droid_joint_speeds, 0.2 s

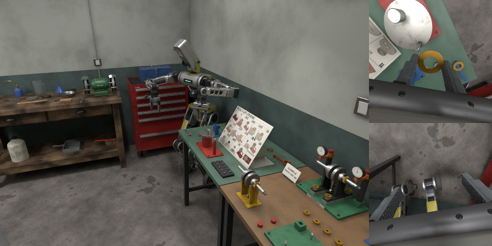R joints 66 50 -72 122 -103 97 -111, 362 -178 100, 0 0 -100, 0 -100 0, 110. L joints 82 80 -71 95 -90 101 36, 397 460 197, 0 -1 -100, 37 -93 1, 45. Torso joints 377. Base. Camera 1558 1619 850, -60 -70 -39, -75 66 -2

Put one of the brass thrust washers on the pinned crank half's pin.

[0.00, 0.00, 0.00, 0.00, 0.00, 0.00, 0.00, 0.00, 0.17, -0.13, -0.07, -0.95, -0.19, 0.08, -0.84, 0.62, 0.000, 0.000, 0.000, 0.00]
